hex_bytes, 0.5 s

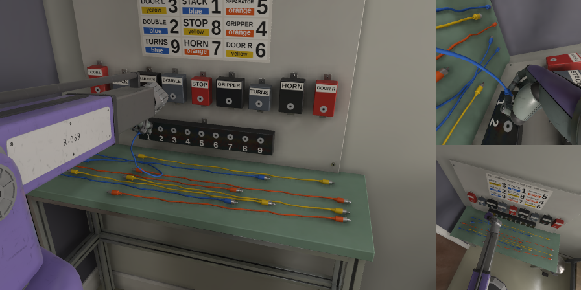R -261 468 1106, 17 82 54, -93 -5 36, 0, tips 17 36 104, 19 59 104, 7 33 70, -8 29 64, -17 31 56. Base. Camera 1367, 0 42 91, 100 1 0

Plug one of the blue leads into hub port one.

7D682085A800800800FEF7FC7B68337F1848830800800800800800800800800800800800800
